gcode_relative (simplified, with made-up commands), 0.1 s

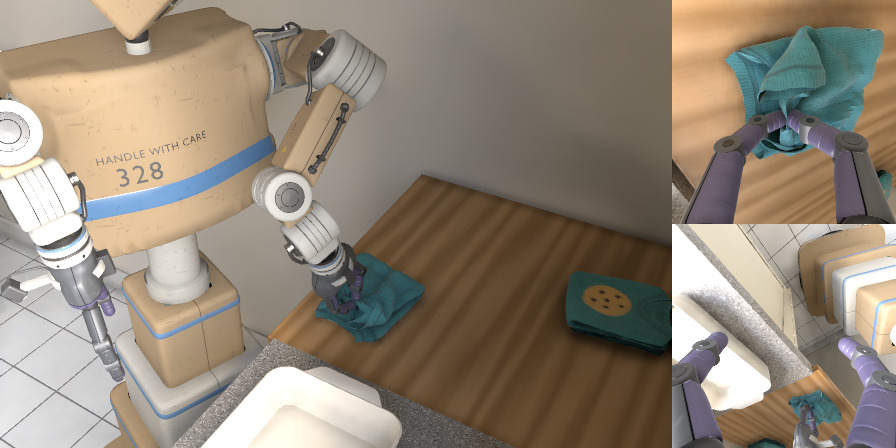R 330 -219 1084, 4 14 -99, -96 28 0, 106, tips 0 -62 146, 0 61 146. L 343 175 946, -12 43 -89, -25 86 45, 0, tips 0 10 145, 0 -5 147. Base. Camera 1015 -357 1720, -65 48 -58, 60 80 0

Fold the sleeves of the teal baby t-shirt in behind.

T1 G91 G1 X0.0 Y0.0 Z0.0 A0.0 B0.0 C0.0 S106.4
T2 G91 G1 X0.6 Y-0.7 Z-0.2 A-1.5 B-0.2 C0.0 S0.1
T2 M100 (thumb) 0.0 17.0 10.0
T2 M100 (index) 0.0 -25.0 17.0
